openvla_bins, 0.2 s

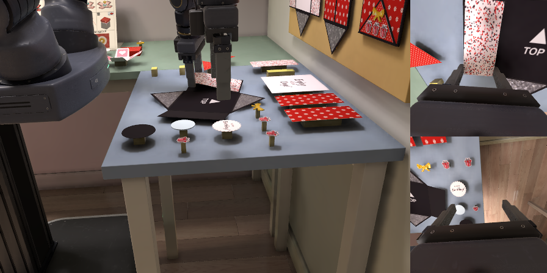R 25 -94 595, 4 90 43, 6 43 -90, 110. L -28 -171 1014, 8 81 58, -23 58 -78, 67. Camera 313, -4 -90 -43

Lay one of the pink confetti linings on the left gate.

128 128 128 128 128 128 255 127 133 133 128 128 128 135
